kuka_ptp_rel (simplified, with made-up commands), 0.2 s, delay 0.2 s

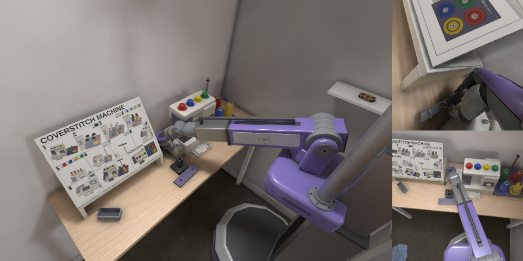R joints -17 71 134 -6 -31 -10, 724 196 36, 12 -17 -98, 89 45 3, 8, tips 14 27 123, 15 66 123, 7 33 71, -8 29 65, -17 31 57. Torso joints 694. Base. Camera 112 768 921, 41 -63 -66, -79 -61 8

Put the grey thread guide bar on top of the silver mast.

PTP_REL {A1 0.04, A2 2.96, A3 -7.0, A4 -1.77, A5 -3.13, A6 3.46}
GRIP(0.0)
